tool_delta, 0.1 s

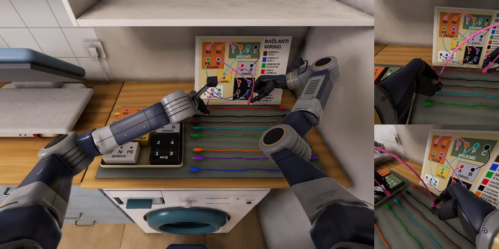R 258 433 527, -58 79 -22, -35 0 94, 0, tips 16 37 124, 16 59 126, 7 45 63, -10 43 56, -22 42 51. L 69 430 458, 58 78 21, 34 0 -94, 1, tips 15 -36 124, 16 -59 125, 7 -45 63, -10 -43 56, -22 -42 51. Base. Head 0 48. Camera 1455, 0 75 67, 100 0 0

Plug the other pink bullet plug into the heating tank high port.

R501500501500500500499t502513495i502488496m500500500r500499500l500500500 L499499499500500500499t501490497i501510497m500500501r500501499l501500500 B500500500
